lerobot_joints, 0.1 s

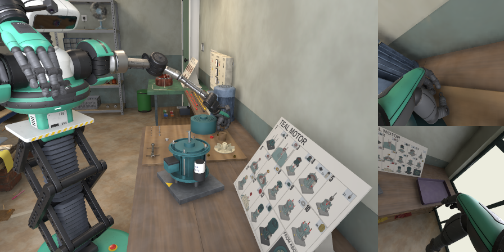R joints 109 60 -69 113 -99 96 -129, 461 -213 424, 0 0 -100, 100 0 0, 96, tips 15 -12 123, 21 106 124, 4 106 125, -13 107 122, -28 104 102. L joints 84 77 -119 60 63 -45 89, 391 731 7, 0 0 -100, -16 -99 0, 10, tips 18 -29 106, 18 -65 107, 7 -43 74, -10 -40 66, -22 -39 59. Torso joints 305. Base. Camera 1041 -469 539, -56 75 -35, 80 60 0
{"right_j1.pos": 108.5, "right_j2.pos": 60.4, "right_j3.pos": -69.1, "right_j4.pos": 113.4, "right_j5.pos": -99.4, "right_j6.pos": 95.6, "right_j7.pos": -129.3, "right_grip.pos": 100, "right_thumb_x.pos": 15.0, "right_thumb_y.pos": -12.0, "right_thumb_z.pos": 123.1, "right_index_x.pos": 21.1, "right_index_y.pos": 105.6, "right_index_z.pos": 124.2, "right_middle_x.pos": 4.0, "right_middle_y.pos": 106.3, "right_middle_z.pos": 125.3, "right_ring_x.pos": -12.5, "right_ring_y.pos": 106.7, "right_ring_z.pos": 121.6, "right_little_x.pos": -28.1, "right_little_y.pos": 104.4, "right_little_z.pos": 102.2, "left_j1.pos": 84.2, "left_j2.pos": 77.3, "left_j3.pos": -119.3, "left_j4.pos": 60.5, "left_j5.pos": 63.1, "left_j6.pos": -44.8, "left_j7.pos": 89.0, "left_grip.pos": 10, "left_thumb_x.pos": 17.8, "left_thumb_y.pos": -29.0, "left_thumb_z.pos": 106.1, "left_index_x.pos": 17.6, "left_index_y.pos": -64.8, "left_index_z.pos": 106.9, "left_middle_x.pos": 6.7, "left_middle_y.pos": -43.3, "left_middle_z.pos": 73.9, "left_ring_x.pos": -9.8, "left_ring_y.pos": -40.4, "left_ring_z.pos": 66.2, "left_little_x.pos": -21.6, "left_little_y.pos": -39.1, "left_little_z.pos": 59.3, "t1.pos": 305.2, "forward.pos": 0.0, "left.pos": 0.0, "turn_left.pos": 0.0}

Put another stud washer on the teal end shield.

{"right_j1.pos": 108.6, "right_j2.pos": 60.2, "right_j3.pos": -69.1, "right_j4.pos": 113.3, "right_j5.pos": -99.4, "right_j6.pos": 95.7, "right_j7.pos": -129.3, "right_grip.pos": 100, "right_thumb_x.pos": 14.9, "right_thumb_y.pos": -12.0, "right_thumb_z.pos": 123.1, "right_index_x.pos": 21.1, "right_index_y.pos": 105.6, "right_index_z.pos": 124.3, "right_middle_x.pos": 3.9, "right_middle_y.pos": 106.3, "right_middle_z.pos": 125.3, "right_ring_x.pos": -12.6, "right_ring_y.pos": 106.7, "right_ring_z.pos": 121.6, "right_little_x.pos": -28.2, "right_little_y.pos": 104.3, "right_little_z.pos": 102.2, "left_j1.pos": 84.0, "left_j2.pos": 77.1, "left_j3.pos": -119.4, "left_j4.pos": 60.1, "left_j5.pos": 63.5, "left_j6.pos": -44.7, "left_j7.pos": 88.7, "left_grip.pos": 7, "left_thumb_x.pos": 17.8, "left_thumb_y.pos": -32.5, "left_thumb_z.pos": 106.1, "left_index_x.pos": 18.1, "left_index_y.pos": -61.8, "left_index_z.pos": 107.9, "left_middle_x.pos": 6.6, "left_middle_y.pos": -43.4, "left_middle_z.pos": 74.0, "left_ring_x.pos": -9.9, "left_ring_y.pos": -40.4, "left_ring_z.pos": 66.3, "left_little_x.pos": -21.5, "left_little_y.pos": -39.3, "left_little_z.pos": 59.3, "t1.pos": 305.0, "forward.pos": 0.0, "left.pos": 0.0, "turn_left.pos": 0.0}
